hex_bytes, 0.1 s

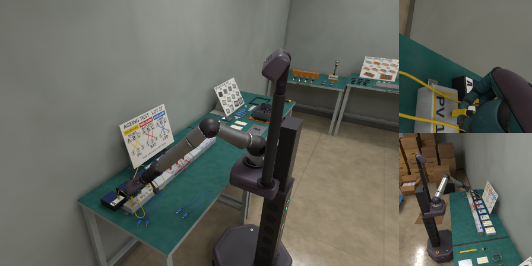R -364 971 1075, -26 92 29, -88 -10 -46, 0, tips 11 37 123, 16 57 125, 7 45 63, -10 43 56, -22 42 51. Base. Camera 1040, 0 47 88, 100 0 0

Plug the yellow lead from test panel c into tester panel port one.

80380580C800800800FFF800800800800800800800800800800800800800800800800800800
